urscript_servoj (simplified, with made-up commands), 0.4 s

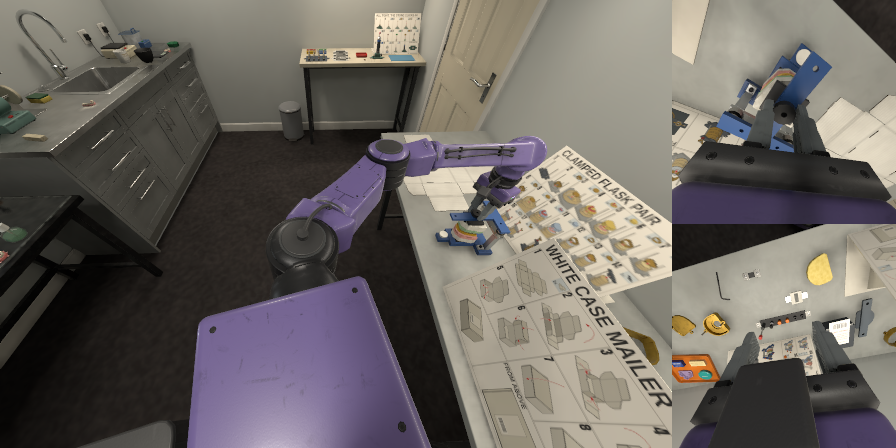R joints 121 83 88 110 -11 -154 -68, 398 -401 353, 1 0 -100, 29 96 1, 73. L joints 85 47 95 59 -59 -108 55, 621 394 149, 0 0 -100, -15 99 0, 28. Torso joints 813. Base. Head 74 52. Camera 69 71 673, 17 60 -79, 96 -27 0
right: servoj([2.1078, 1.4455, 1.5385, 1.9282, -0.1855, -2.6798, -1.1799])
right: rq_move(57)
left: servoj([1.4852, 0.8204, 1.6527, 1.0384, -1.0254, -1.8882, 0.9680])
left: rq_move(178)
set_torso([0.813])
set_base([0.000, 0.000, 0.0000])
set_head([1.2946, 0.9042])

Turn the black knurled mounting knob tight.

right: servoj([2.0989, 1.4440, 1.5405, 1.9293, -0.2001, -2.6658, -1.1907])
left: servoj([1.4055, 0.8115, 1.7727, 1.0344, -1.0903, -1.9249, -0.0647])
left: rq_move(255)
set_torso([0.816])
set_base([0.000, 0.000, 0.0002])
